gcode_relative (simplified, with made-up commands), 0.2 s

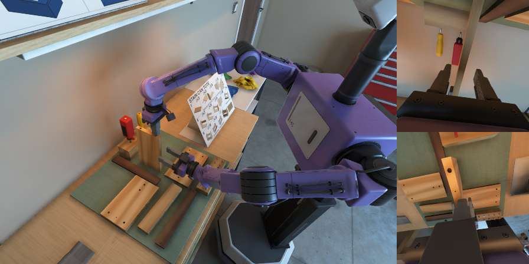R 649 -129 255, 0 0 -100, -54 -84 0, 0. L 611 -87 153, 84 -54 0, 54 84 0, 50. Base. Camera 577 497 874, -12 -71 -70, -99 8 9

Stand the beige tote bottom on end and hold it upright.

T2 G91 G1 X8.0 Y-6.8 Z0.7
